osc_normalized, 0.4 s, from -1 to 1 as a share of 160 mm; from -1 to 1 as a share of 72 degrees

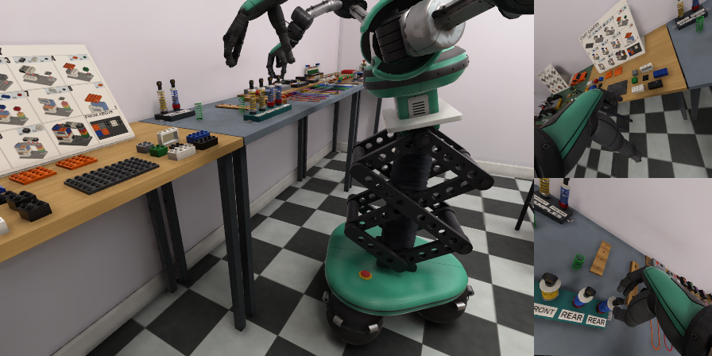R 484 -156 938, 1 0 -100, 89 -46 1, 29, tips 15 25 124, 24 69 125, 6 69 125, -10 41 64, -22 40 58. L 361 432 1021, -1 0 -100, -98 -19 1, 96, tips 15 12 123, 21 -106 124, 4 -106 125, -13 -107 122, -28 -104 102. Base. Camera 167 1035 1042, 27 -87 -41, -96 -29 -3

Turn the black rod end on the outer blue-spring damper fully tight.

[0.000, -0.005, 0.333, 0.001, 0.003, 0.064, -0.25, -0.003, -0.106, 0.000, 0.000, 0.100, 0.000, 0.000, 0.105, 0.000, 0.000, 0.000, 0.007, 0.006, -0.002, 0.007, 0.000, 0.000, 0.000, 0.000, 0.000, 0.000, -1.00, 0.000, 0.000, 0.000, 0.000, 0.000, 0.000, 0.000, 0.000, 0.000, 0.000, 0.000, 0.000, 0.000, 0.000, 0.000, 0.000, 0.000, 0.000]
